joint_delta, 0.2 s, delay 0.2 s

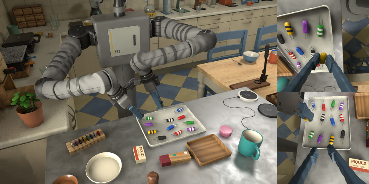R joints 64 35 -57 100 -120 105 -76, 511 -64 121, -10 50 -86, 98 19 0, 27. L joints 93 18 -99 112 -140 126 -61, 438 74 87, 12 32 -94, -94 34 -1, 17. Camera 1199 -258 710, -80 24 -55, 31 95 -4

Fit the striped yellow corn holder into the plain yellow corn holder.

R369452550515402342717500 L559457514507531475359483
